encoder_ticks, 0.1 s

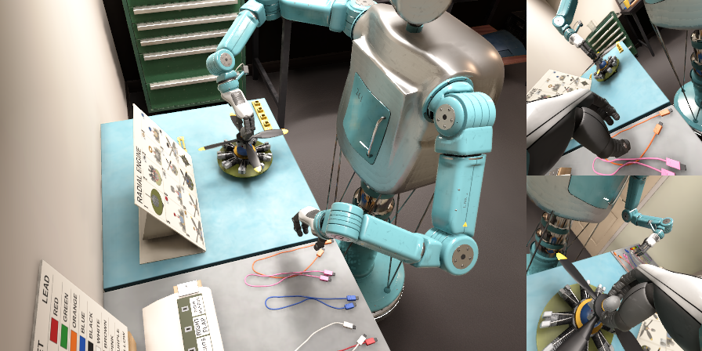R joints 96 50 -111 95 129 -55 -78, 430 -186 143, -1 2 -100, -24 97 2, 29, tips 15 25 124, 21 69 125, 4 69 125. L joints 12 35 -2 117 70 -94 -47, 371 240 114, 0 0 -100, -26 97 0, 40, tips 15 -19 124, 21 -74 126, 4 -74 125. Torso joints 360. Base. Camera 676 766 962, -22 -66 -72, -95 30 2
3138,2612,789,3125,3516,1418,1161,29,15,25,124,21,69,125,4,69,125,2189,2448,2020,3384,2849,976,1515,40,15,-19,124,21,-74,126,4,-74,125,360,0,0,2048

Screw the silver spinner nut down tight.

3112,2492,822,2971,3546,1175,871,29,15,25,124,21,69,125,4,69,125,2189,2448,2020,3384,2849,976,1514,40,15,-19,125,21,-74,126,4,-75,125,360,0,0,2048
